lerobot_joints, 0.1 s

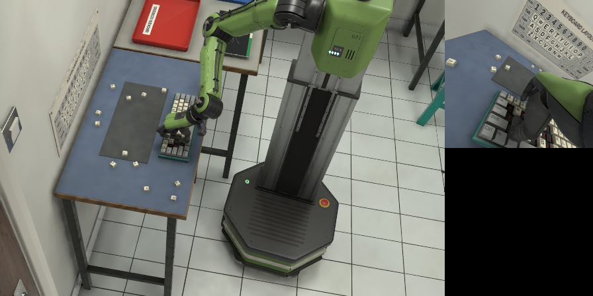R joints -29 42 111 -88 107, 258 -451 47, -1 -1 -100, 4 -100 1, 20, tips 17 22 107, 17 71 108, 6 43 74, -10 40 66. Torso joints 820. Base. Camera 1375 -138 1517, -61 -8 -79, -26 96 10
{"j1.pos": -29.0, "j2.pos": 41.8, "j3.pos": 111.4, "j4.pos": -87.9, "j5.pos": 106.8, "grip.pos": 21, "thumb_x.pos": 16.7, "thumb_y.pos": 22.1, "thumb_z.pos": 107.4, "index_x.pos": 16.6, "index_y.pos": 71.5, "index_z.pos": 108.4, "middle_x.pos": 6.5, "middle_y.pos": 43.3, "middle_z.pos": 73.8, "ring_x.pos": -10.0, "ring_y.pos": 40.1, "ring_z.pos": 65.6, "t1.pos": 820.2, "forward.pos": 0.0, "left.pos": 0.0, "turn_left.pos": 0.0}

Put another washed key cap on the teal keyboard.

{"j1.pos": -21.4, "j2.pos": 39.6, "j3.pos": 105.9, "j4.pos": -93.1, "j5.pos": 108.4, "grip.pos": 21, "thumb_x.pos": 17.0, "thumb_y.pos": 21.6, "thumb_z.pos": 106.2, "index_x.pos": 16.3, "index_y.pos": 71.7, "index_z.pos": 108.1, "middle_x.pos": 6.4, "middle_y.pos": 43.3, "middle_z.pos": 74.0, "ring_x.pos": -10.0, "ring_y.pos": 40.1, "ring_z.pos": 65.3, "t1.pos": 820.3, "forward.pos": 0.0, "left.pos": 0.0, "turn_left.pos": 0.0}
